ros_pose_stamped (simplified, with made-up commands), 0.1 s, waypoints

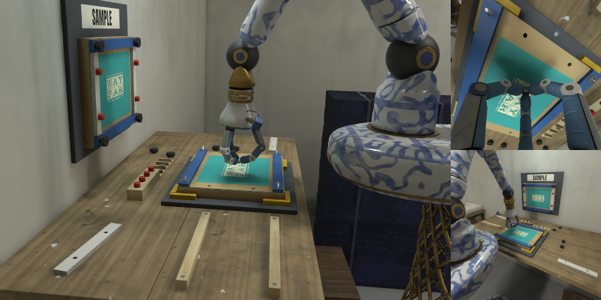R 442 51 75, 1 0 -100, 100 1 1, 11, tips 0 -15 132, 12 6 133, -11 6 133. Base. Camera 362 1056 384, 10 -96 -27, -99 -12 3
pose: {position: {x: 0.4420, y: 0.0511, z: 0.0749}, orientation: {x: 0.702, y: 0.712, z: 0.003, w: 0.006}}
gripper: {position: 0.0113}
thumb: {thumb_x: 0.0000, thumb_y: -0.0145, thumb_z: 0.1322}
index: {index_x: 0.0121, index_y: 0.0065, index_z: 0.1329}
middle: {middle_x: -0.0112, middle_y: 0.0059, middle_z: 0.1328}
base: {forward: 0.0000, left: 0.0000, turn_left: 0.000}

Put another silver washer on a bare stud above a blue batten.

pose: {position: {x: 0.3644, y: 0.1125, z: 0.0749}, orientation: {x: 0.703, y: 0.712, z: 0.001, w: 0.001}}
gripper: {position: 0.0000}
thumb: {thumb_x: 0.0000, thumb_y: -0.0115, thumb_z: 0.1302}
index: {index_x: 0.0073, index_y: 0.0044, index_z: 0.1297}
middle: {middle_x: -0.0060, middle_y: 0.0038, middle_z: 0.1289}
base: {forward: 0.0001, left: 0.0001, turn_left: 0.000}
